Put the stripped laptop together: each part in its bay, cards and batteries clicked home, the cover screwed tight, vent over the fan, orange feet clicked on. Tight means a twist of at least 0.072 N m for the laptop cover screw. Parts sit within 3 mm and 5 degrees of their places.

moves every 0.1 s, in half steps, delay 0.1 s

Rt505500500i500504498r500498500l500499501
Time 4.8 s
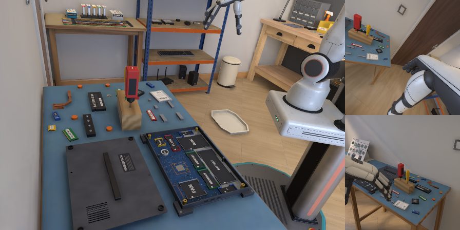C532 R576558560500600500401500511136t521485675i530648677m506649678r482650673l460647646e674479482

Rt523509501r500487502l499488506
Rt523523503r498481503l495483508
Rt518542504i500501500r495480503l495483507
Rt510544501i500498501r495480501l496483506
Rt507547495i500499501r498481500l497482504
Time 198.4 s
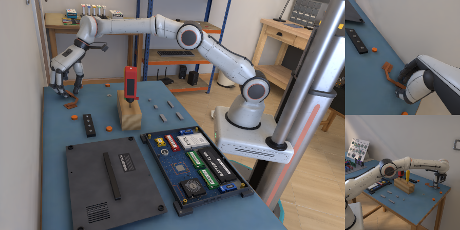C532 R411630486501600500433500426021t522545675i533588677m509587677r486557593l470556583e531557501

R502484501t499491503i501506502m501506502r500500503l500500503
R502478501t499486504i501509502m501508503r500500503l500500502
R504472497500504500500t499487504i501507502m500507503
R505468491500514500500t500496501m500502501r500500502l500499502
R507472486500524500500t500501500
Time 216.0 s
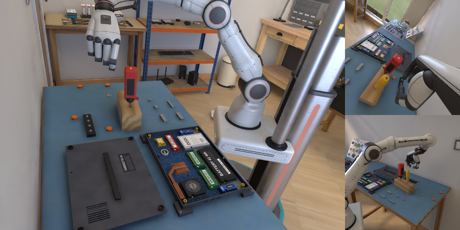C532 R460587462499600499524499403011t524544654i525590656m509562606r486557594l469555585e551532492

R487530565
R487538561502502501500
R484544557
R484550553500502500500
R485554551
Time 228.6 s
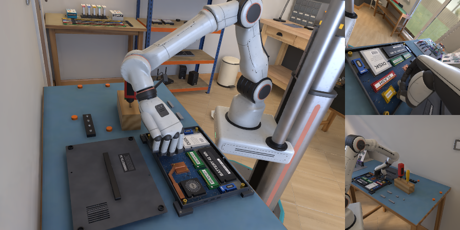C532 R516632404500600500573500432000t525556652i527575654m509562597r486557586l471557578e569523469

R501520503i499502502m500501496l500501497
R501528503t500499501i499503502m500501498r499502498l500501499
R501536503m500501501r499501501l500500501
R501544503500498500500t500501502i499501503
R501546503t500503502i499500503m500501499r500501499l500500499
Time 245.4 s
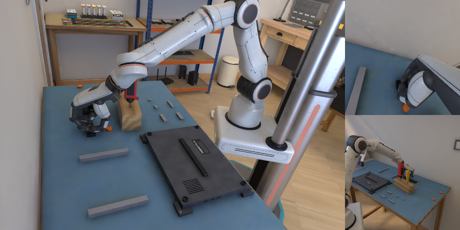C532 R451632423500600500401500512000t524553654i526577657m509562605r486557594l469556585e567524469

Rt501509497i501493496r500500496
R504496502t501508497m500500495r500500496l501501496
R504494502m500500495r500500496l501501496
R502490501r500500496
R501482503m500500496r500501496l500501497
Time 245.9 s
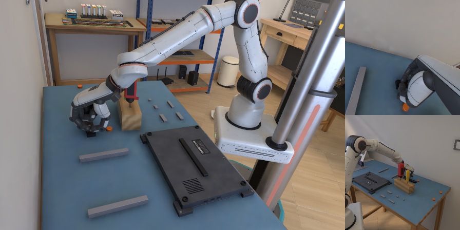C532 R451632423500600500401500512000t524554655i526577657m509561598r486557588l470557579e567524469

R503472499500498500500m500500496r499501496l500501497
R508462488500496500500
R517454475500492500500m500500496r499501496l500501497
R540450466500484500500
R564450463500476500500m500501497r500501497l500501497
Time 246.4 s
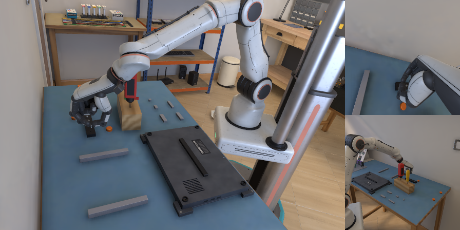C532 R453623419500600500400500507000t524554655i526577657m510561592r486558582l469559574e570522470

R582450472500470500500m500502498r500502498
R590454486500466500500
R597462500499464497500
R597472512499464497500
R599486522499464497500
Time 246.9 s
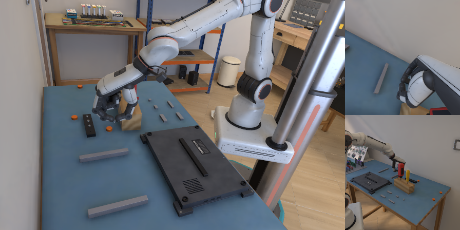C532 R476612414499600501403499477000t524554655i526577657m510563590r486560580l469559572e588514478

R598498528499466497500
R591512533499470497500
R576520532499478497500
R556530527500486496500
R536532518500492496500
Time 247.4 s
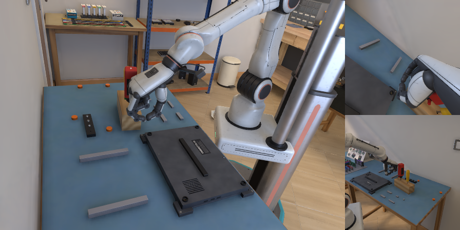C532 R499614421498600500412499453000t524554655i526577657m510563590r486560580l469559572e607510490

R518522509
hold
hold
hold
hold
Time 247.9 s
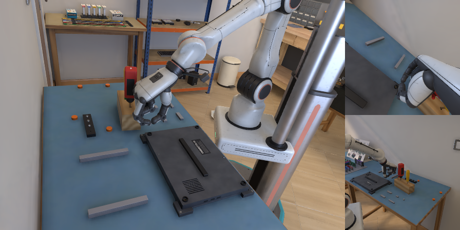C532 R502618423500600501413500451000t524554655i526577657m510563590r486560580l469559572e609510492

hold
R501500503
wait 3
R499514502
R499528502
R500532500
R500524500
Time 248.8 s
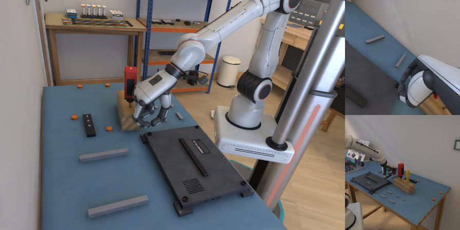C532 R502621423500600501413501451000t524554655i526577657m510563590r486560580l469559572e608510491

R502520501
R501516503
R501512503
R501508503
Rt501508496i501494497m500501499r500501499
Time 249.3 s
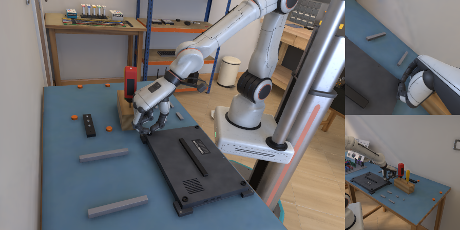C532 R502627423500600501413501451000t524554655i526577657m510563590r486560580l469559572e605511489

hold
hold
hold
R500500500
hold
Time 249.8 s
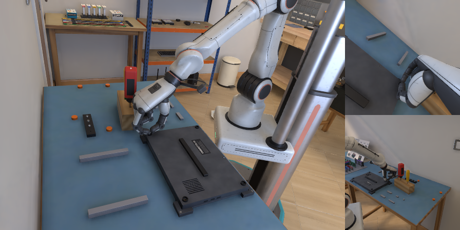C532 R502627423500600501413500451000t524554655i526577657m510564589r486561579l469559572e605511489

hold
R501498503
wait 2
R502500501
hold
R501502503
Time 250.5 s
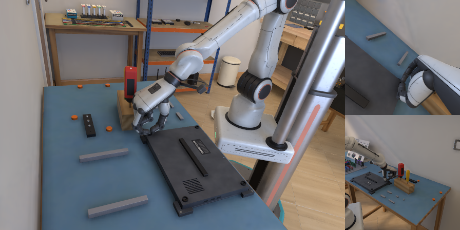C532 R502627422500600501413500451000t524554655i526577657m510564589r486561579l469559572e605511489

hold
hold
hold
Rt500504498i500497498
Rt500500501i500499500
R502500501t500499500i500501500
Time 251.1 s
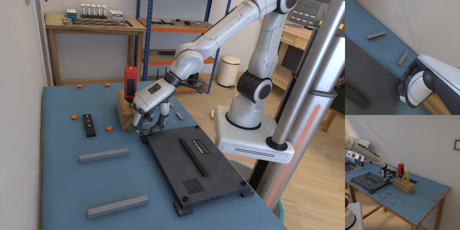C532 R502628423500600501413500451000t524554655i526577657m510564589r486561579l469559572e604511489

Rt500498500i500502500
Rt500497500i499503500
Rt500495500i499506500m500499503r500499502l500499502
Rt500490500i499510500m500499508r500496504
Ri499510500m499499508r500497509l500499506
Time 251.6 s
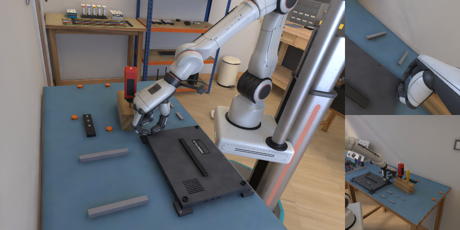C532 R502628422500600501413500451002t524550655i526582657m510564590r486560580l469559573e604511489

Ri499507500m499500509r500499506l502496506
R501498503m499499508r500500504l501498508
Rm500498506r500500503
Rm500499505l500501504
Rr500500503l501500503
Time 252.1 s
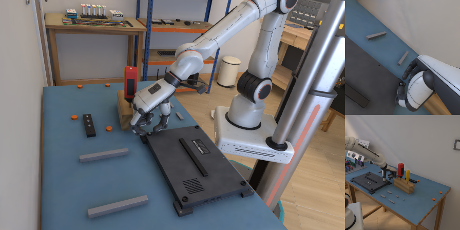C532 R502628423500600501413500451013t524542655i524591657m509561603r486557589l469556582e604511489

Rr500500503
Rr500500503
Rr500500503
hold
R501494503
R499488502
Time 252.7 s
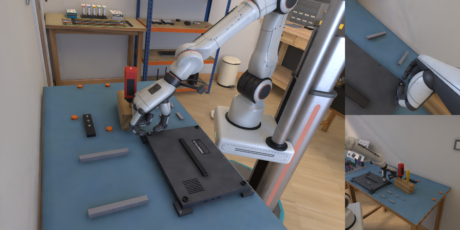C532 R502628423500600501413501451013t524542655i524591657m509561605r486557594l470556585e604511489

R498484499
R491486495
R480490490
R476496490498500499500
R481504493
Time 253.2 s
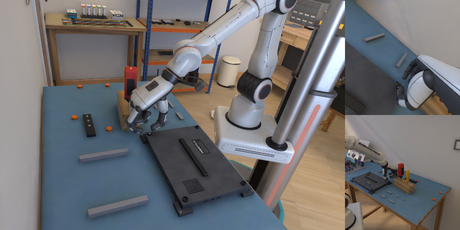C532 R499625421500600501413501451013t524542655i524591657m509561605r486557594l470556585e604511488

R489508495
R496508498499500502500
R499506502
R501508503
R501506503
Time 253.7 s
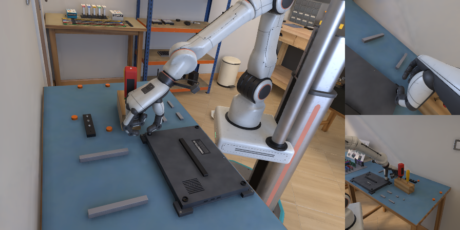C532 R496627420500600500413500451013t524542655i524591657m509561605r486557594l470556585e600511486

R500502504
hold
R499500502
R498500499
R499500497
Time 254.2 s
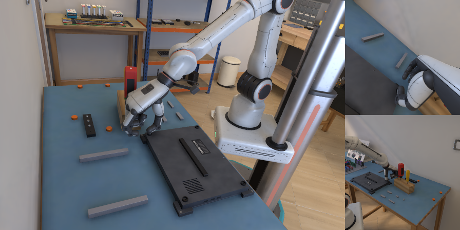C532 R496627420500600500413500451013t524542655i524591657m509561605r486557594l470556585e600511486

R504500497
R505500498
R506500501
R506500505t501499500
hold
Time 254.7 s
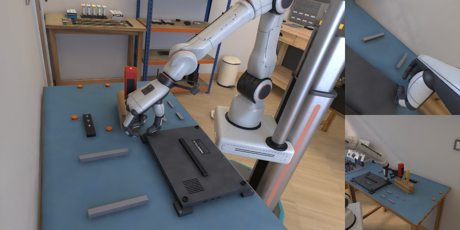C532 R497628419500600500413500451012t524543654i524591657m509561605r486557594l470556585e600511486

R501498507
R499498506
R495498504
R495498502
R496500500t499499501
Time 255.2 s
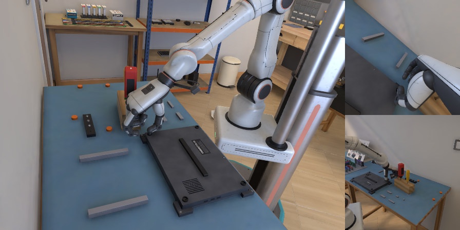C532 R496628420500600500413500451013t525542654i524591657m509561605r486557594l470556585e600511486

R499500497
R503500499
R506500501
hold
hold
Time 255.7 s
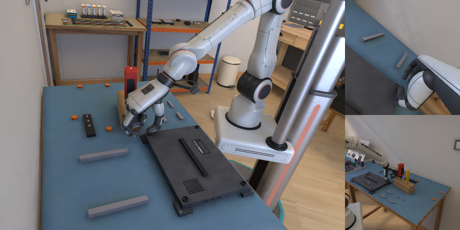C532 R497627420500600500413500451013t524542655i524591657m509561605r486557594l470556585e600511486

hold
R501498503t501505500i501495500
R501496503
R499490502t500504500i500495500
R498482499t500503500i500496500
R491468491500506500500
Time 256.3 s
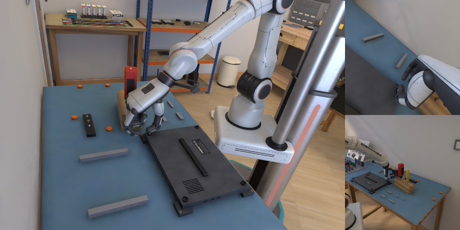C532 R497626420500600500413500451006t525546655i525587657m509561605r486557594l470556585e600511486

R485460481500514500500t500502500
R474462476500524500500t500501499i501496498m500500499r500500499l500500499
R466470474500532500500t500501500i500499500m500500501r499500500l500499500
R460476477500536500500l500499500
R461480484502536501500l500500501
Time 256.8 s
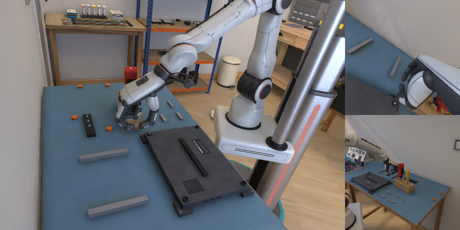C532 R490618414501600499405500469002t525549654i526584657m509561605r486557593l470555584e598511484

R461482493502536501500
R462482500501534503500
R461484505499534502500
R462486508500536500500
R462488512502536501500
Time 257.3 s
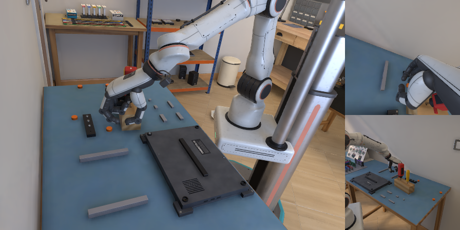C532 R479613413500600499400500502003t525549655i525584657m509561606r485557594l469555585e591513478

R463490515502534501500
R464492518502534501500
R460494520502536501500
R457496523500534500500
R454500528500532500500
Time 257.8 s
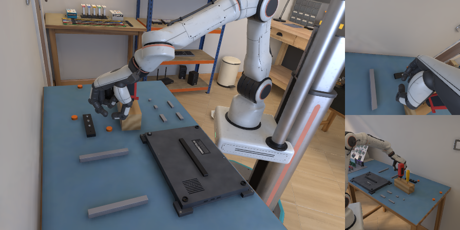C532 R468611417500600499406500535003t525549655i525584657m509561606r485557594l469555585e582517471

R444506534502528501500
R436516541502520501500
R437528544
R445536541
R460538529
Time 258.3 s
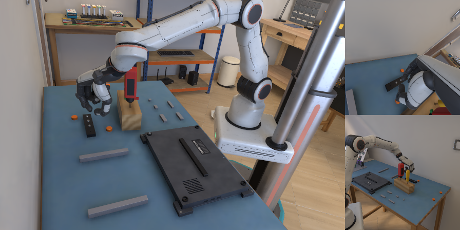C532 R452616427501600500415501552003t525549655i525584657m509561606r485557594l469555585e570524467

R477534518
R491520509
R501506503
hold
hold
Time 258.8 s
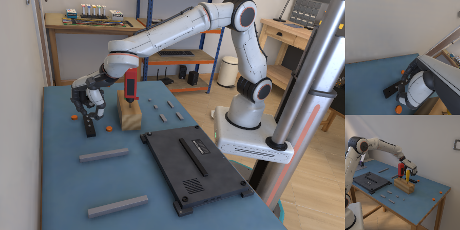C532 R448622431500600500414500552003t525549655i525584657m509561606r485557594l469555585e565527466

hold
hold
hold
R502496501
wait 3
R504518502500502500500
R504538502
R504546500
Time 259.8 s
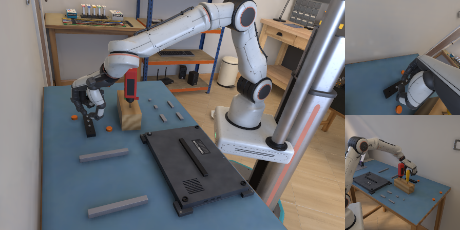C532 R448623430500600500415500552003t525549655i525584657m509561606r485557594l469555585e565527466

R504536502
R504524502
R501516503
R502508501
hold
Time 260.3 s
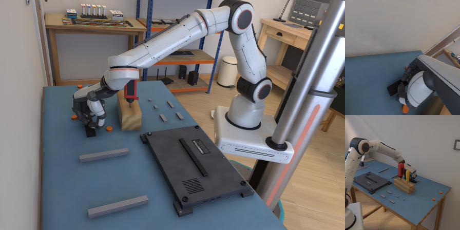C532 R448632430500600500415500552002t525549655i525584657m509561606r485557594l469555585e562529465

Ri500501500
hold
Rt500503500i500498500
R504496502t500505500i500496501
R504494502
Rt500504500i501495500
R502496501t500503500i501494500
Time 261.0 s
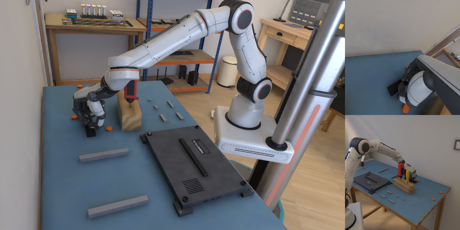C532 R448632430500600500415500552000t525553655i526581657m509561606r485557594l469555585e563529465

Rt500503500
R501496503t500499500i500498500
Rt500502498i500498498m500501499r500500499l501500499
Rt501505496i501495496m500500496r500500496l501500496
Rt501508496i501493496m500499495
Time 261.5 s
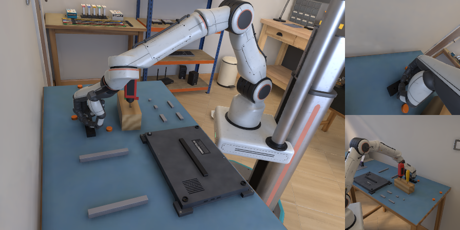C532 R448632430500600500415500552000t525554655i526577657m509561605r485557594l470555585e563529465

Rm500500495r500500496l501501496
Rm500500495r500500496l501501496
R502494501m500500495r500501496
R502490501m500500496r500501496l501501497
R502480501m500500496r500501496l500501497
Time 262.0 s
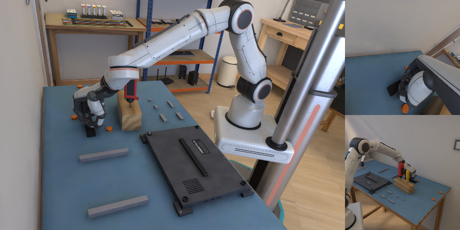C532 R448632430500600500415500552000t525555655i526578657m509562598r486557587l470557579e563529465

R505474498m500500496r500501496l500501497
R518468487m500500496r500501496l500501497
R535468471500498500500m500501496r500501497l500501497
R555472454500496500500
R570478442500496500500m500502498r499502498l500501498
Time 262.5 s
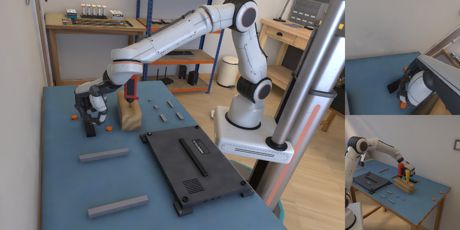C532 R451626427500600500414500552000t525555655i526578657m509562591r486558582l469558574e566526465

R579482435500496500500
R583484430501494498500
R583486430501492498500
R583488430499492497500
R583488430499494497500
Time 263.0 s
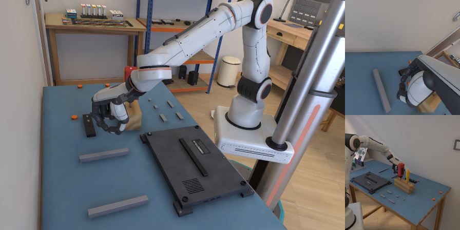C532 R472621409499600500412499547000t525555655i526578657m509564589r485560580l469559572e577522463

R582488428499494497500
R581488429499492497500
R583486430499492497500
R583486430499492497500
R581488429499492497500
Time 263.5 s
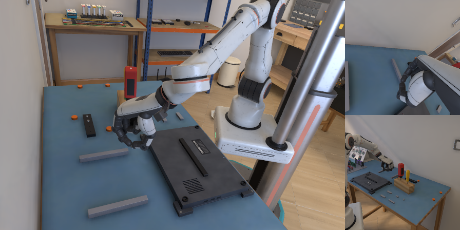C532 R493618390499600500409499542000t525555655i526578657m509564589r485560580l469559572e585520459

R581488429499492497500
R581488429498492499500
R581488429498492499500
R580490431499494497500
R576496436499496497500
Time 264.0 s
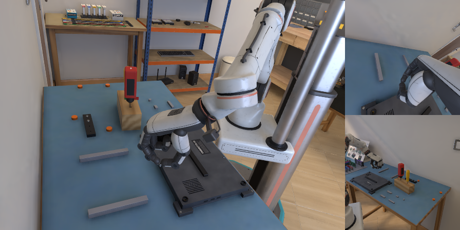C532 R515615370499600500406499535000t525555655i526578657m509564589r485560580l469559572e591521453

R568502443499496497500
R550512456
R533520472
R516516486
R504504497498498499500
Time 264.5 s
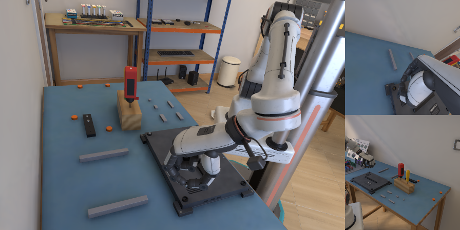C532 R531617356500600500406500533000t524555655i526578657m509564589r485560580l469559572e595525445

hold
hold
hold
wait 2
R498498504
hold
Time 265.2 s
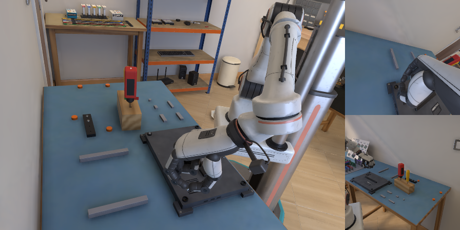C532 R531618355500600500405500532000t524555655i526578657m509564589r485560580l469559572e595525445

R499498502
hold
hold
R501514503
R501528503
R501532503
